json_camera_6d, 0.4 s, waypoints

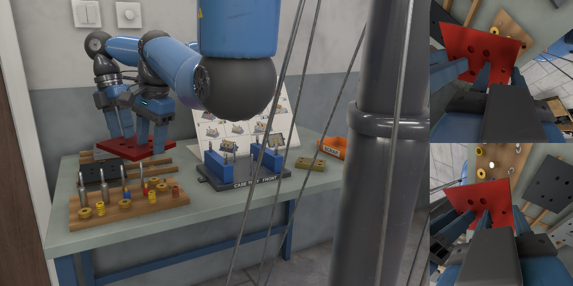R -242 -24 769, 19 97 18, -77 3 63, 48. L -155 1 709, -16 89 43, 78 38 -50, 48. Base. Camera 384, -1 -95 -31
{"right": {"position": [-0.242, -0.024, 0.769], "rotation": [-0.607, 0.255, -0.752, -0.772, 0.034, 0.635], "gripper": 0.048}, "left": {"position": [-0.155, 0.001, 0.709], "rotation": [0.607, -0.255, 0.753, 0.779, 0.380, -0.499], "gripper": 0.048}, "base": [0.000, 0.000, 0.000]}

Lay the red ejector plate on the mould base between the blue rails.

{"right": {"position": [-0.236, -0.022, 0.766], "rotation": [-0.604, 0.259, -0.754, -0.769, 0.060, 0.637], "gripper": 0.047}, "left": {"position": [-0.160, -0.004, 0.712], "rotation": [0.605, -0.258, 0.753, 0.776, 0.405, -0.484], "gripper": 0.046}, "base": [-0.025, -0.013, -0.098]}
